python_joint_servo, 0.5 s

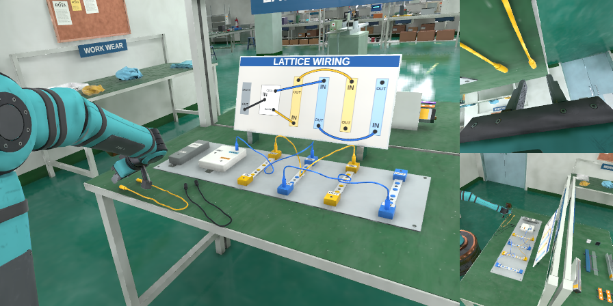R joints -14 9 110 63 50 -99, 736 319 46, 22 76 -62, -96 28 0, 41. Camera -28 -393 503, 85 36 -39, 35 -93 -9
arm.servo_j([-0.236, 0.163, 1.919, 1.103, 0.875, -1.733])
arm.gripper.move(0.041)

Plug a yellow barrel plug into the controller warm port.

arm.servo_j([-0.235, 0.168, 1.922, 1.104, 0.871, -1.738])
arm.gripper.move(0.020)
